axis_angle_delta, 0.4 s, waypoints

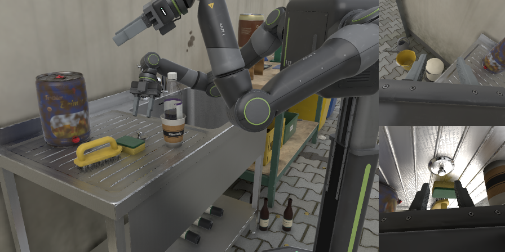R 619 -276 366, 24 44 -86, -88 47 0, 45. L 684 167 690, 84 -11 -53, -9 -99 6, 55. Camera 695 904 756, -20 -91 -35, -98 21 0

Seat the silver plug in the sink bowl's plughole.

right position: 1.8 3.1 -6.1; rotation: -0.17 -0.57 -0.80 0.1
left position: 0.1 0.1 0.0; rotation: -0.88 0.45 0.12 0.1
